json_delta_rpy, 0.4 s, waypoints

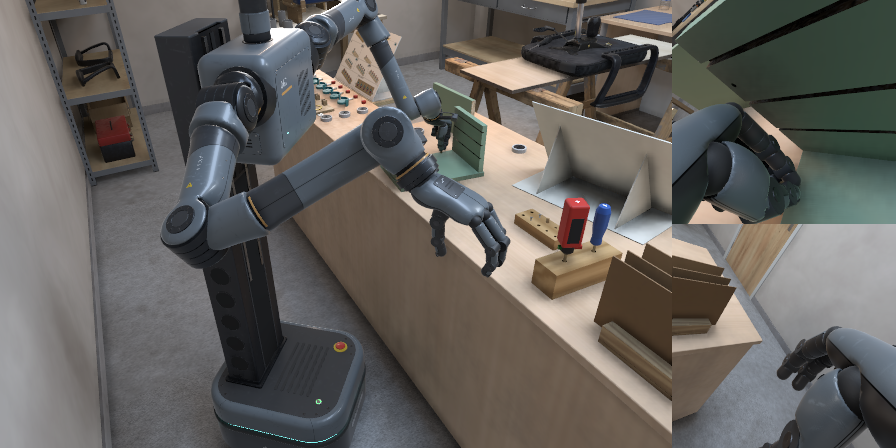R 558 -423 338, 12 -3 -99, 96 -26 13, 67, tips 17 5 124, 27 88 125, 6 88 124, -16 89 121. L 403 607 43, 0 0 -100, -22 -97 0, 0, tips 17 -40 123, 24 -49 123, 6 -54 124, -13 -42 57. Base. Camera 583 -1092 814, -28 80 -54, 95 29 -6

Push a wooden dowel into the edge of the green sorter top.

{"right": {"position": {"x": 0.4, "y": 0.6, "z": -0.2}}, "left": {"position": {"x": -0.9, "y": 0.2, "z": 0.8}, "rotation": {"roll": 0.0, "pitch": 0.1, "yaw": 0.0}, "thumb": {"thumb_x": 0.0, "thumb_y": -6.0, "thumb_z": -2.0}, "index": {"index_x": 0.1, "index_y": 1.1, "index_z": -0.4}, "middle": {"middle_x": 0.0, "middle_y": 4.0, "middle_z": -1.0}, "ring": {"ring_x": 0.0, "ring_y": 0.0, "ring_z": -0.8}}}
